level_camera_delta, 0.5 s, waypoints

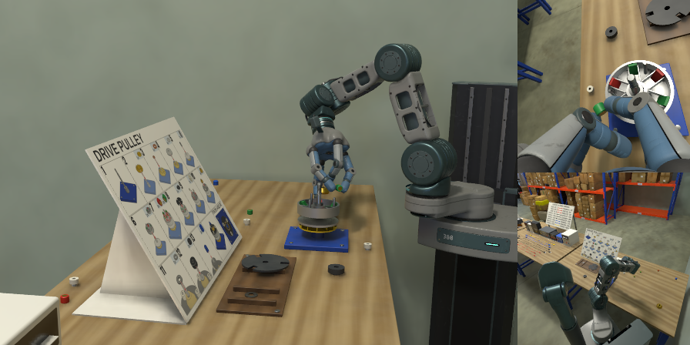R 195 338 1464, 14 72 -68, -39 67 64, 53, tips 0 29 121, 14 0 159, 0 100 154, -18 0 159. Base. Camera 473, 0 21 98, 100 -1 0

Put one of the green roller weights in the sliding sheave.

R492520494500500500499t500500500i496500499m500500500r504500498 B500500500
